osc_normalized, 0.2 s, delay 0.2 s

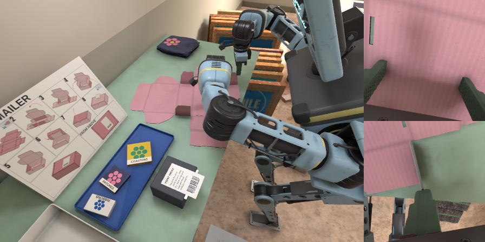R 379 -255 82, -11 -2 -99, 18 -98 0, 0. L 485 -71 15, 1 0 -100, 16 -99 0, 99. Base. Camera 423 593 641, 19 -63 -75, -96 -27 -2

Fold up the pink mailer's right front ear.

[0.121, 0.023, 0.023, 0.009, -0.062, 0.004, 0.98, 0.000, 0.000, 0.000, 0.000, 0.000, 0.000, -0.81, 0.000, 0.000, 0.000]
